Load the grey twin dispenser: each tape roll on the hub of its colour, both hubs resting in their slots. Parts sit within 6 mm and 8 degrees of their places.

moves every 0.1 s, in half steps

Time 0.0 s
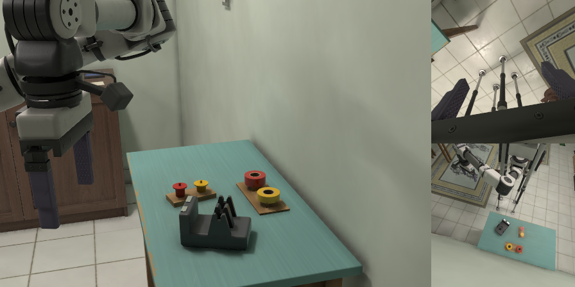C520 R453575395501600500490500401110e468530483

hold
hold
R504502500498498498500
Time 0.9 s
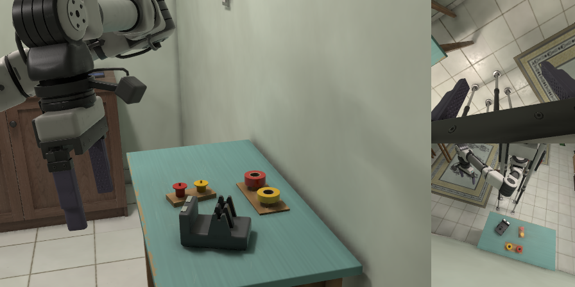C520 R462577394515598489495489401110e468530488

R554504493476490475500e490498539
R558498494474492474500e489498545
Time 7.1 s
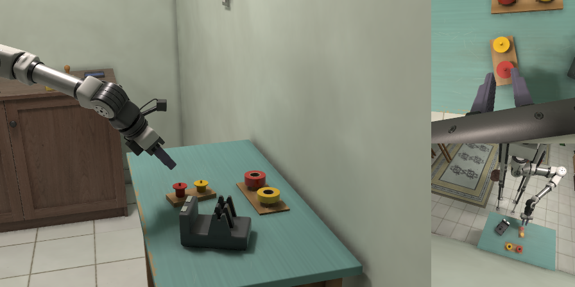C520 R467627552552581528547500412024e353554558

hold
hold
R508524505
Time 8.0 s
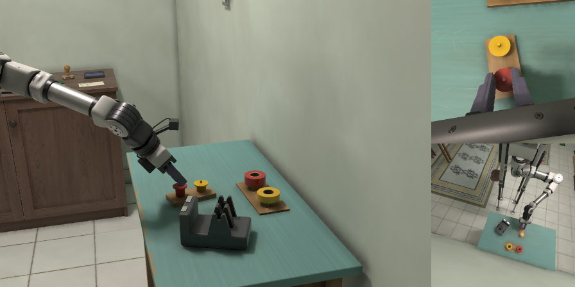C520 R473641555551581527546500411024e360564560

hold
hold
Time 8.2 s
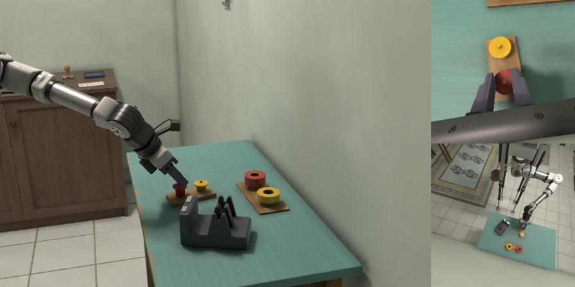C520 R474642555551581527546500411024e361564560

R498500498500500500476
hold
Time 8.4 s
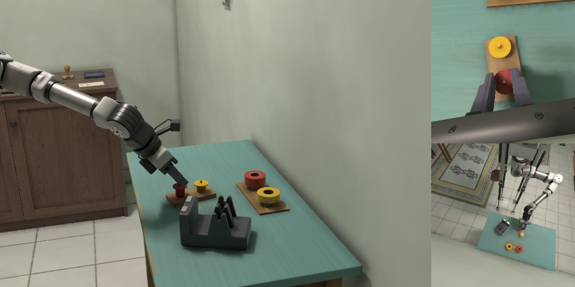C520 R474641555552581527546500411024e361564560

R500500500
hold
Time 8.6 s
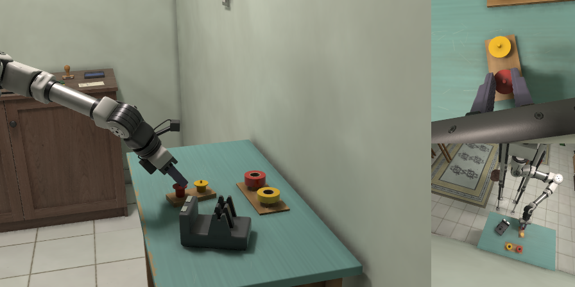C520 R474642555551581527546500411017e361564560

hold
hold
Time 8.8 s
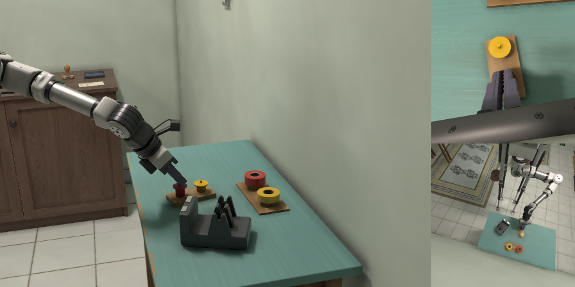C520 R474642555551581527546500411004e361564560

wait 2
R500496500
R500480500
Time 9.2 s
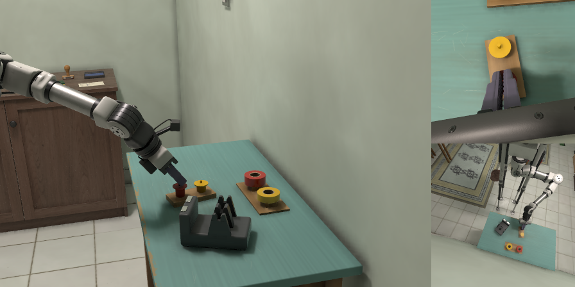C520 R474641555552581527546500411004e361564560

R504458502500498500500
R526436506500490500500
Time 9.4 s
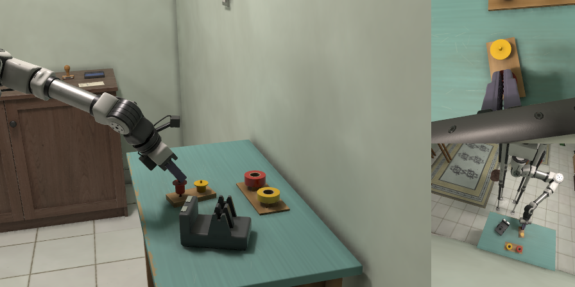C520 R474638556551581528547500412004e361562560

R553428515500482500500e557464512
R580440521500472500500e595476516
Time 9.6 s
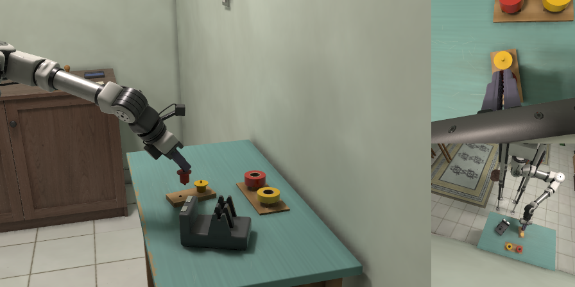C520 R479630557550581531552500415004e366558562

R596460526500468500500e613490515
R606480529500466500500
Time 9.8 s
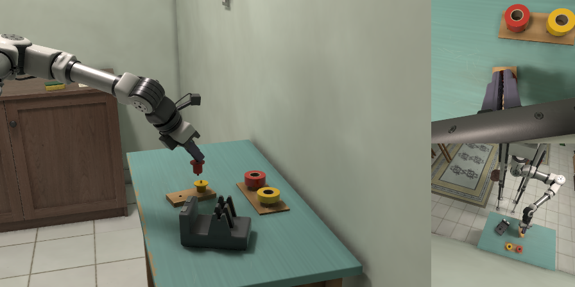C520 R486626559547581535559500419004e377557563

R608492531502466500500
R610504531502466500500
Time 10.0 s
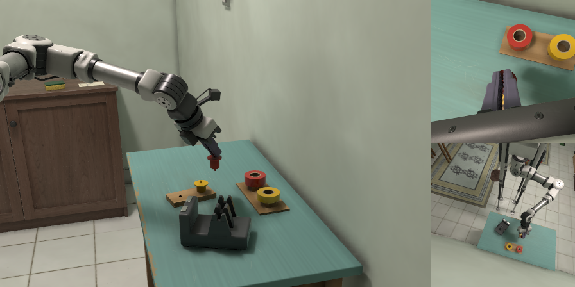C520 R499625563541581541570501429004e390558563

R606510529500468500500
R592514526500474498500
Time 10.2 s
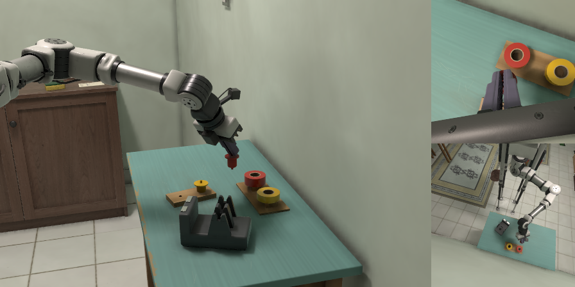C520 R510625566536581546578501437004e403561561

R574514521502484498500
R543510513
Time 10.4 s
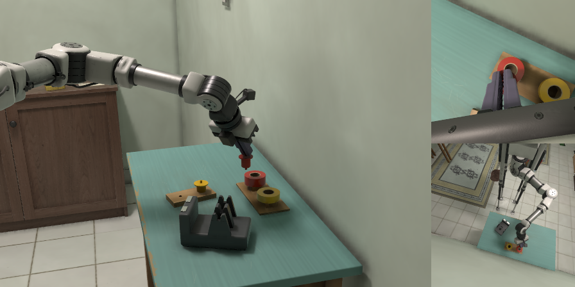C520 R518627568533581548582500443004e412563559

R516504505500498500500
hold
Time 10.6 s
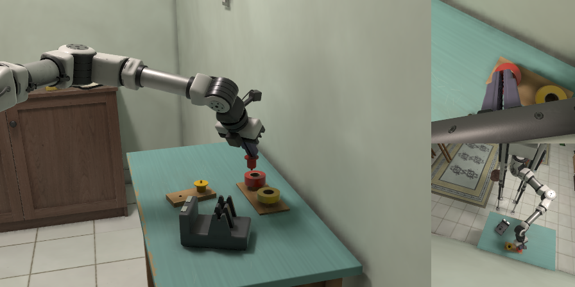C520 R520627568533581549582501443004e414563558

hold
hold
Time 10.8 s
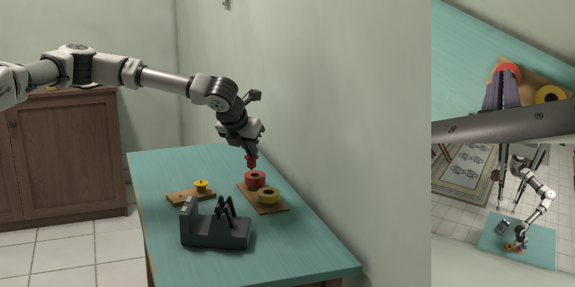C520 R520627568533581548582500443004e414563558

R505508508
R511516513502500500500
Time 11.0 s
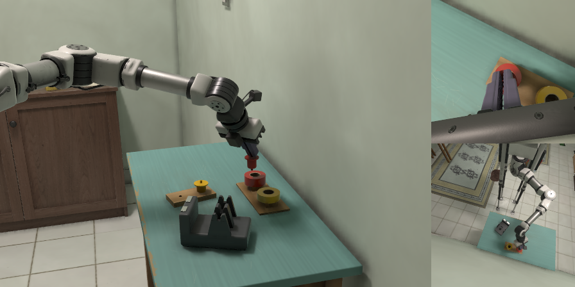C520 R520628569533581549582500443004e414563558

R513524515
R511528511
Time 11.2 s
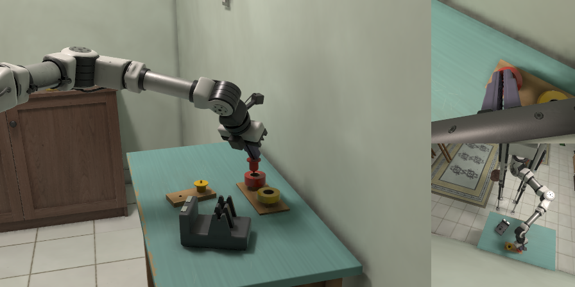C520 R522631571533581549583501444004e416565558

R506530506
R502532502
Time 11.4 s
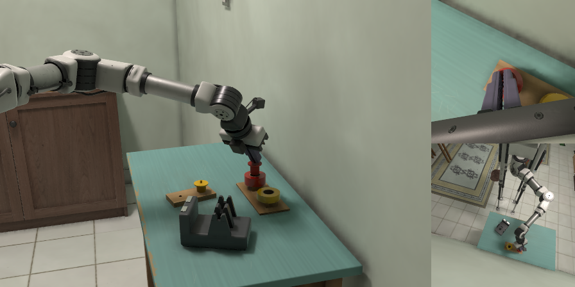C520 R523634571533581549582501443004e416567557

R500532500
R500530500
